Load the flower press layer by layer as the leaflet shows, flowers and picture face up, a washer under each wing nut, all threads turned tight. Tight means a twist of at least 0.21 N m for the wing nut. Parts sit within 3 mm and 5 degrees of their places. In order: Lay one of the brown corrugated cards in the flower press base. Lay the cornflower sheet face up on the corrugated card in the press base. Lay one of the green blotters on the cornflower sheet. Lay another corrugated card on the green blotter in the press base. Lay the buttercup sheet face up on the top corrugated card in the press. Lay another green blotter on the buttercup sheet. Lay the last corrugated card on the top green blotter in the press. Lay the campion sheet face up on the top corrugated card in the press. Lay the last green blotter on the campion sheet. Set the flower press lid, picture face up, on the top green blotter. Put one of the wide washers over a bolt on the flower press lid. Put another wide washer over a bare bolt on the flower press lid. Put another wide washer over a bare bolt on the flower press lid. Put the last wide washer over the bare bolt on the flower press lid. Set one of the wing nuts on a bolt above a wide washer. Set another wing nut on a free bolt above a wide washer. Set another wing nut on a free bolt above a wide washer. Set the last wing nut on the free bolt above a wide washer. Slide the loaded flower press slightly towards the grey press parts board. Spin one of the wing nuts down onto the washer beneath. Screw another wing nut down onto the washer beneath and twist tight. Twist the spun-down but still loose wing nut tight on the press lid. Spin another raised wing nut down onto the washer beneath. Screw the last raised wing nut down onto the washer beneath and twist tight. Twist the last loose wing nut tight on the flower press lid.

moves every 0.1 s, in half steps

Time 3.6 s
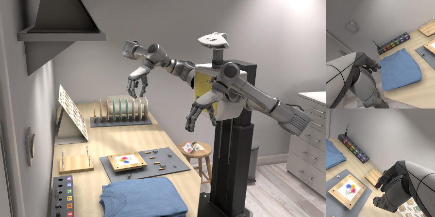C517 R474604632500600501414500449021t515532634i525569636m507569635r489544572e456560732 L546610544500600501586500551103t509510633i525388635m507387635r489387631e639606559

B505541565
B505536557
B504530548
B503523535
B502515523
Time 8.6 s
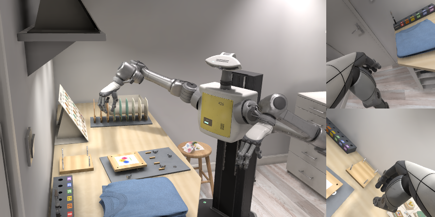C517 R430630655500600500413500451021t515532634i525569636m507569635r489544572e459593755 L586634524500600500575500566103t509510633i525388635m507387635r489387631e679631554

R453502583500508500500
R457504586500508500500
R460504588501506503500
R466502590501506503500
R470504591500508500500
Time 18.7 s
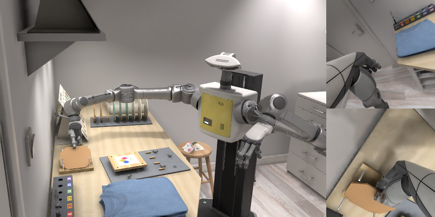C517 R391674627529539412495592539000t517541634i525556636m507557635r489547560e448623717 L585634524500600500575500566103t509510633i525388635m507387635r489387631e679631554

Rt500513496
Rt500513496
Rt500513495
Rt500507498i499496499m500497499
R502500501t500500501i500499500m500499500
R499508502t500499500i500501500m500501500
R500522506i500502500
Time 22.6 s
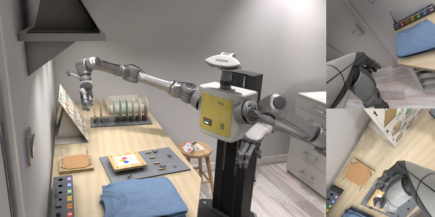C517 R403624655527539412495592539022t515531634i526569635m507570635r489543571e455599749 L585634524500600500575500566103t509510633i525388635m507387635r489387631e679631554

R546500538
R518500515
hold
hold
hold
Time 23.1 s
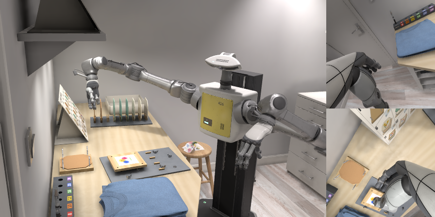C517 R409624660528539412495592539022t515531634i526569635m507570635r489543571e458598756 L585634523500600500575500566103t509510633i525388635m507387635r489387631e679631554

hold
B502502496
B507509486
B514517471
B521526456
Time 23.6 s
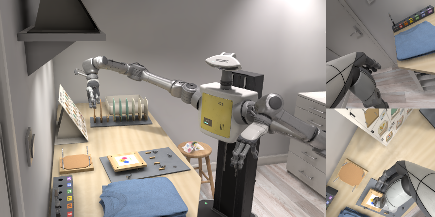C517 R408624665524539411497592539022t515531634i526569635m507570635r489543571e461598757 L578634521500600500578500563103t509510633i525388635m507387635r489387631e672631546

B527532444
B531537436
B534539432
B534540430
B533538433
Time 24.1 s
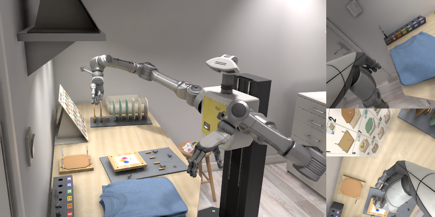C517 R406624684502539408506592539022t515531634i526569635m507570635r489543571e480598763 L536634504500600500591500543103t509510633i525388635m507387635r489387631e634631507

B529534439
B524528449
B518521462
B511513477
hold
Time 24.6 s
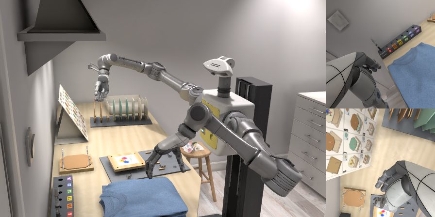C517 R407624699487539409513592537022t515531634i526569635m507570635r489543571e494598764 L505635499501600500596499527103t509510633i525388635m507387635r489387631e602631486

hold
hold
hold
hold
hold
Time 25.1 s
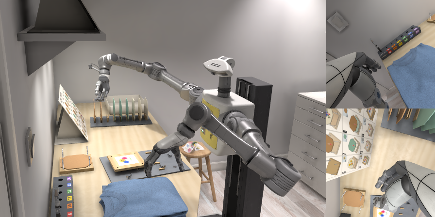C517 R407624700486539409513592537022t515531634i526569635m507570635r489543571e494598764 L505634500500600500596500526103t509510633i525388635m507387635r489387631e602631486

hold
hold
hold
hold
R517504529507484509500
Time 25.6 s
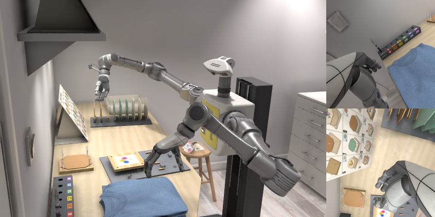C517 R407624700486539409513592537022t515531634i526569635m507570635r489543571e494598764 L505634499500600500596500526103t509510633i525388635m507387635r489387631e602631486

R535510557517468519500
R544512569519462524500
R544512569519462524500
R542512566520462522500
R540514565520462522500
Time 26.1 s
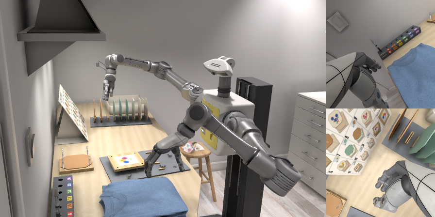C517 R418628717507553416480583551022t515531634i526569635m507570635r489543571e505597772 L505634500500600500596500526103t509510633i525388635m507387635r489387631e602631486

R540514565520460522500
R543512564520462522500
R545512565520462522500
R545512565520462522500
R543512564522462523500
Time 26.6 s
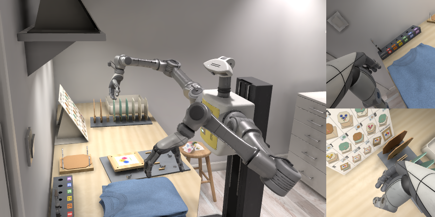C517 R429633734521569431448568552022t515531634i526569635m507570635r489543571e520594779 L505634499500600500596500526103t509510633i525388635m507387635r489387631e602631486

R544512562519462524500
R543512564519462524500
R545512565520462522500
R546512563520462522500
R546512563520462522500
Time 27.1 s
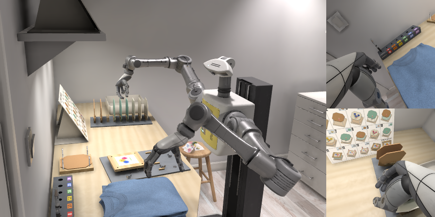C517 R440637753525585454419544538022t515531634i526569635m507570635r489543571e539587782 L505634500500600500596500526103t509510633i525388635m507387635r489387631e602631486

R546514563520462522500e569484503
R547514564519462524500
R547514564519462524500
R547514564520462522500
R547514564520462522500
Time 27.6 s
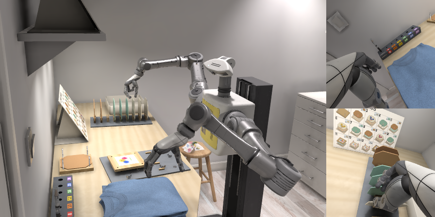C517 R453642773516597481402517508022t515531634i526569635m507570635r489543571e558583782 L505634500500600500596500526103t509510633i525388635m507387635r489387631e602631486

R547514564520462522500
R547514564520462522500
R545514558518466521500
R529508538511478512500
R512502515505492504500
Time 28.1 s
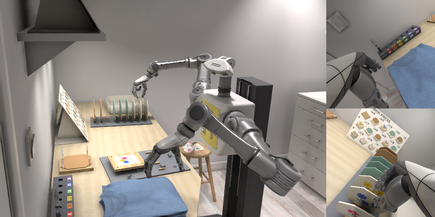C517 R464646789500600499402500478022t515531634i526569635m507570635r489543571e573585781 L505634500500600500596500526103t509510633i525388635m507387635r489387631e602631486

hold
hold
hold
hold
R503522499t500503500i500497500m500497500
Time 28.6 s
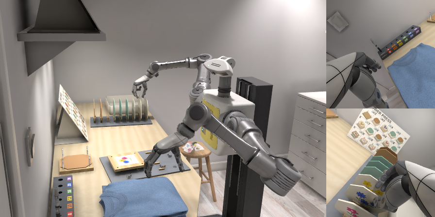C517 R464646789500600500402500478022t515531634i526569635m507570635r489543571e573585781 L505634500500600500596500526103t509510633i525388635m507387635r489387631e602631486

R501544498t501504500i500495500m500496500
R500534500t501504500i500495500m500496500
R502514501t501504500i500495500m500495500
Rt501504500i500495500m500496500
Rt501504500i500495500m500495500
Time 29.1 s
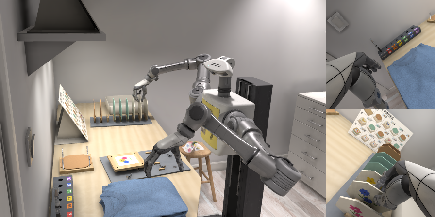C517 R464653789500600500402500478010t516537634i526563635m507564635r489543571e572585781 L505634500500600500596500526103t509510633i525388635m507387635r489387631e602631486

Rt501504500i500495500m500495500
R500492500t501504500i500494500m500495500
R501456498t501504500m500495500
R503420491498502499500t500502499i499498499m500499499
R511414464498506495500t501507497i498497498m500498498r500500498
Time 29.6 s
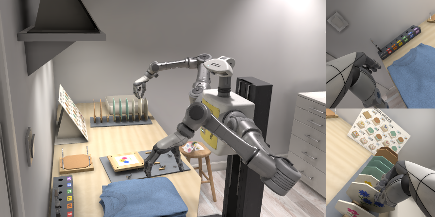C517 R464645788500600500402500479000t517540635i526557636m507557635r489543571e573584781 L505634500500600500596500526103t509510633i525388635m507387635r489387631e602631486

R515426433494510492500t501512495i498495497m499497497r500500497e514488490
R515436421494512492500t501512496i498494498m499496498r500500497
R516440419493514489500t501511497r500500497
R512448417491514488500t500510497r500500497
R504458417491514488500t500510496i499493497m500495498r500500497
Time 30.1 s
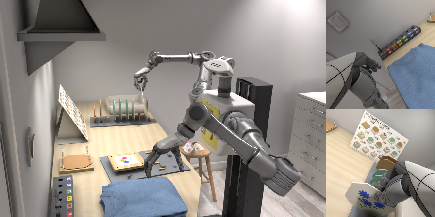C517 R468627767509599495401508490000t517542634i525557636m506558635r489543567e576580778 L505634499500600500596500526103t509510633i525388635m507387635r489387631e602631486

R489472418492516487500t500510496r500501497
R476488417490518486500t500511496r500501497
R464504415488520485500t500511496m500496498r500501497
R455514416489522483500t500511496r500501497
R450522414489522483500t500511496
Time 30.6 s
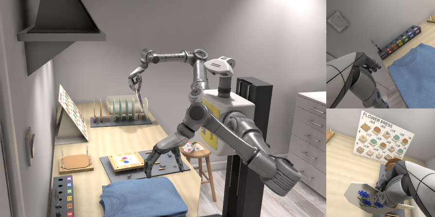C517 R461625744521596484403522507000t517542634i526556635m507557635r489545562e559578779 L505634499500600500596500526103t509510633i525388635m507387635r489387631e602631486

R447524415489522483500t500511497r500501499
R449522416489522483500t500511497r500502499
R449522416491522484500t500511496
R449524416490522486500t500511496
R449524416488522485500t500511496i498494498e380560481
